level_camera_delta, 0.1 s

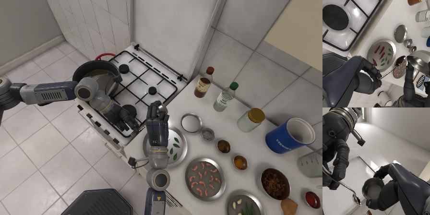R 38 584 315, 27 28 92, -35 -86 37, 56, tips 15 8 125, 24 79 125, 6 78 125, -10 42 56, -22 41 51. L -47 650 263, 69 15 -71, -18 -91 -37, 0, tips 15 -39 124, 23 -53 125, 7 -51 125, -10 -43 56, -22 -42 51. Camera 815, 7 87 49, 100 -8 0

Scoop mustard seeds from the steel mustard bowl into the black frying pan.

R503500500497501504485t501525497i499487498m499487497r500499500l501499500 L500500500t499492497i499505498m499505497r500500500l501500500
